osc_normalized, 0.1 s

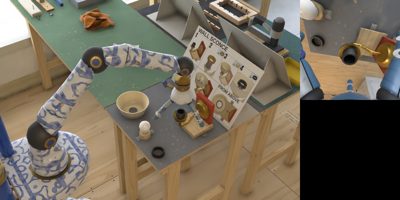R 593 -148 118, 0 -1 -100, 95 -31 0, 142, tips 0 -107 130, 94 54 131, -94 54 130. Base. Camera -164 -1002 1266, 42 60 -69, 82 -58 0

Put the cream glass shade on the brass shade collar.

[0.000, 0.000, 0.000, 0.000, 0.000, 0.000, -1.00, 0.000, -0.010, -0.006, 0.000, 0.000, 0.000, 0.000, 0.000, 0.000, 0.000, 0.000, 0.000]
